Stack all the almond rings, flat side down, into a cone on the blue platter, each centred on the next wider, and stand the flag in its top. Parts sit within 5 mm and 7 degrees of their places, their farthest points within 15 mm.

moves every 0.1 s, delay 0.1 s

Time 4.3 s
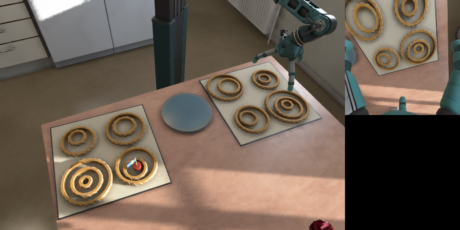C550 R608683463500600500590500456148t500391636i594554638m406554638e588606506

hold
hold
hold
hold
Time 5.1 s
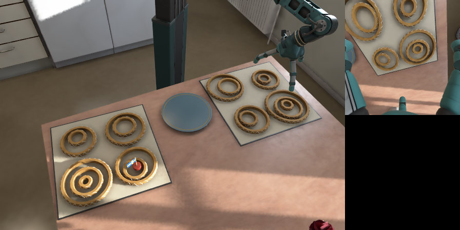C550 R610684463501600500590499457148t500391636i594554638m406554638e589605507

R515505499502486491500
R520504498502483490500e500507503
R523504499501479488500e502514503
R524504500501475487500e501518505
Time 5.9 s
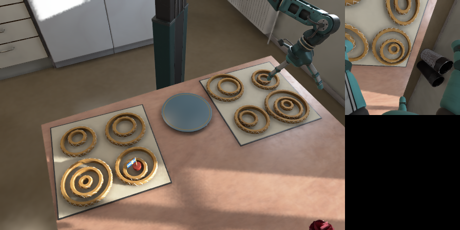C550 R627686463527595515595471515148t500391636i594555638m406555638e589618510

R514501504496462491500
R509500504494461493500
R505499503492461495500
R502499501490462498500
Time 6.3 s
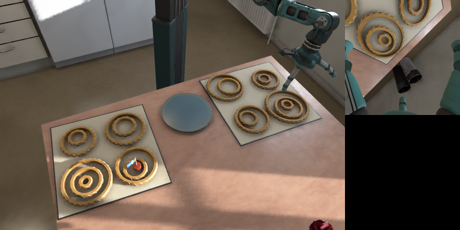C550 R633686465528593525567462564148t500391636i594555638m406555638e588627514

R500499499489464500500
R497498497489466501500
R496498496488469502500
R495497494487472503500
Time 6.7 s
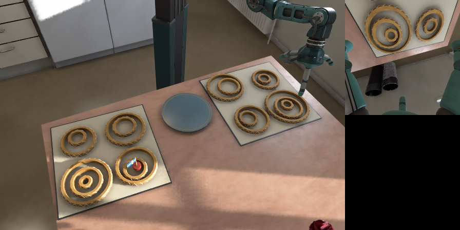C550 R633686465516596523523474594148t500391636i594555638m406555638e587636518

R495496494488475504500
R495495494489479505500
R496495494490483504500
R497496495492487503500
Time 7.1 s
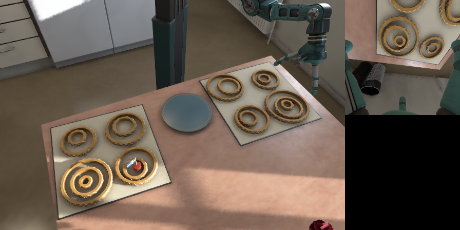C550 R630684462504599509487491599148t500391636i594555638m406555638e585643522

R498497497494491502500
R499498498497495501500
R499499499499498501500
hold
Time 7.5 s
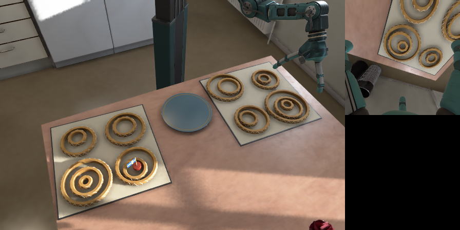C550 R629683460500600500473500596148t500391636i594555638m406555638e584646524

hold
hold
R500503500
R500508500e500509500
R500515500e500517500
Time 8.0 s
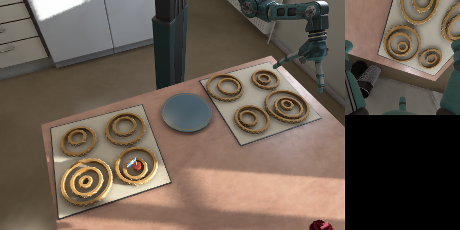C550 R629684459500600500473500596148t500391636i594555638m406555638e584647524

R500521500e500522500
R501525500e499523501
R500528500e499524502
R500525500e499523501
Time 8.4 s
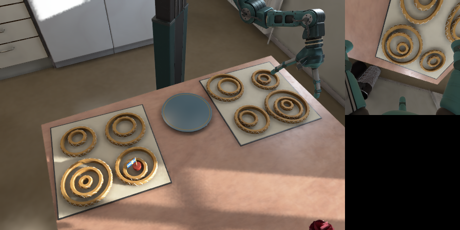C550 R629692459500600500473500596148t500391636i594555638m406555638e584654524

R500521500e500522500
R500521500e500522500
R500522500e500522501
R500522500e500522501
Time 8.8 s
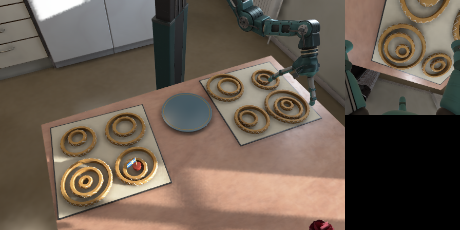C550 R629702459500600500473500596148t500391636i594555638m406555638e584663524

R500521500e500522500
R500521500e500522500
R500521500e500522500
R500521500e500522500
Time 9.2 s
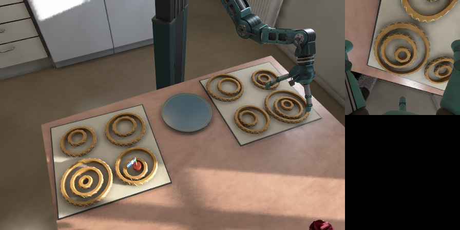C550 R629712459500600500473500596148t500391636i594555638m406555638e584673524

R500522500e500522500
R500520500e500521500
R500515500e501520499
R500508500e501513499
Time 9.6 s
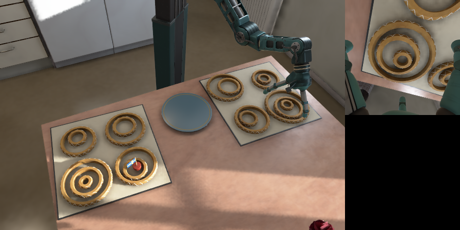C550 R629721459500600500473500596148t500391636i594555638m406555638e584682524

hold
hold
R500501501
hold
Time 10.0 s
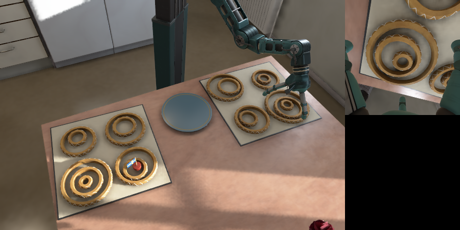C550 R629722459500600500473500596148t500391636i594555638m406555638e584685524

hold
hold
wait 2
R501506500
R502513500
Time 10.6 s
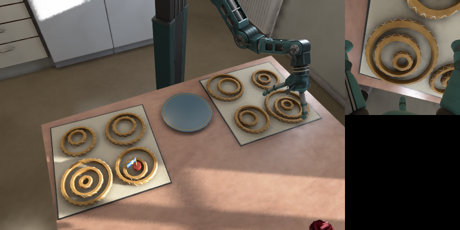C550 R629723460500600500473500596148t500391636i594555638m406555638e584685524

R501520500
R501523500
R500519500
R500511500
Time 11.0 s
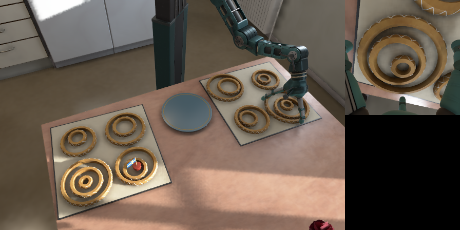C550 R630731460500600500473500596148t500391636i594555638m406555638e583687525

R500505500
hold
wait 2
Rt500508506i495497502m505497502
hold
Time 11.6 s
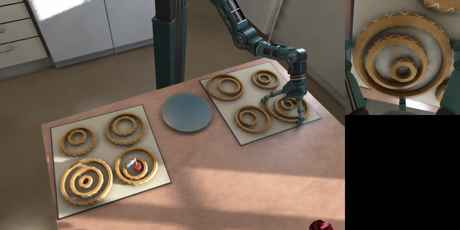C550 R630733460500600500473500596148t500391636i594555638m406555638e583688526

Rt500507506
Rt500502501i499499501m501499501
Rt500506503i495497504m505497504
Rt500509504i490494506m509494506
Rt500510505i488493508m512493508
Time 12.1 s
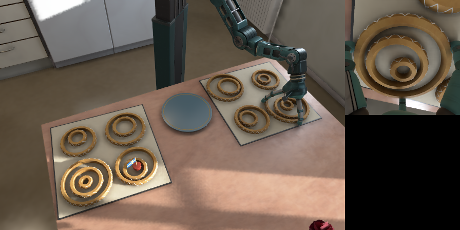C550 R630733460500600500473500596148t500396640i591552640m409552640e583688526

hold
Rm511494507
Rt500508504
hold
R500499500
R500496500
R497490500
R492482499499501500500
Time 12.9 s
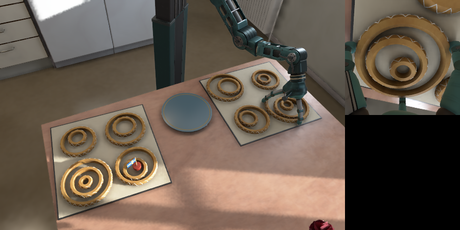C550 R630733460500600500473500596148t500398640i590552640m411551641e583687526

R480481498500504500500
R464484497500507500500
R452489496500509500500
R447492496500509500500
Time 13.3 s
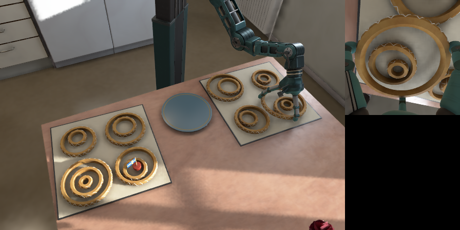C550 R621726459500600500478500598148t500398640i590552640m411551641e579690525

R445494496501510500500
R445495496501511500500i489493507m509496505
R445497495500511501500
R445498495500511501500
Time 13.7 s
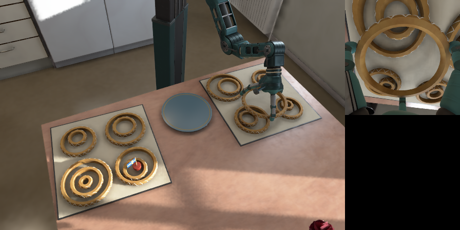C550 R598723457501600500493500600148t500398640i590552640m411551641e568696525

R445499496500512501500
R444499495500512500500
R445501496501512500500
R445500495500513501500
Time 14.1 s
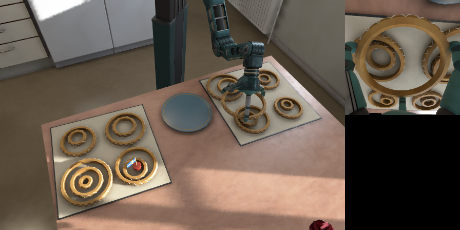C550 R575722454501600500510500599148t500398640i590552640m411551641e558700525

R445501495500513501500
R445501496500513500500
R445501496500513500500
R445501496500513501500t501506503i488493507m509496505
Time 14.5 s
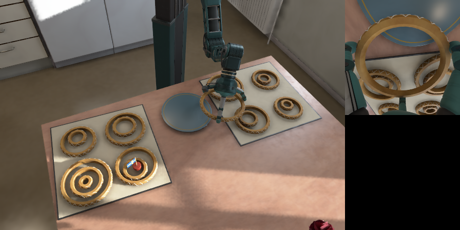C550 R551723452501600500529500596148t500398640i590552640m411551641e547701524

R446502495500512501500t501506503m509497505
R446502495500512501500t501506503m509497505
R452501496500511500500t501509505i487493507m509496505
R461501497500509500500t500508505i493496503m509495504
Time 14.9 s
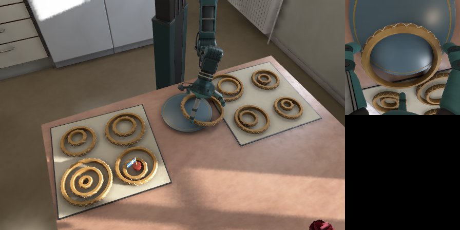C550 R528724450500600500546500589148t500403643i581547646m417548645e538700522

R472501498500506501500t500507504i495497502
R486501499t500496499i503502500m499501501
Rt500498501i500500503m497502501
R500500500t500499502i495497504m502499504
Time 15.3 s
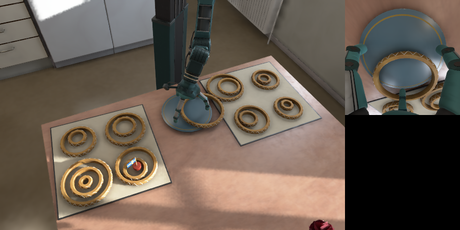C550 R515724449500600500554500584148t500409647i576544648m424544648e532698521

Rt500505504i498499502m503498502
Rt500507504i497498502m506497503
Rt500507504i496498501m506497502
Rt500498499i505503498m496502498
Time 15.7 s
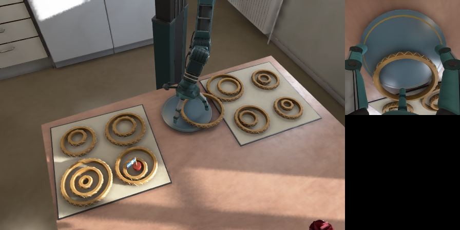C550 R515724449500600500554500584148t500410650i575543651m425544651e532698521

Rt500490494i511506493m490506493
Rt500484489i516509489m484509489
Rt500483487i517510488m483510488
Rt500488490
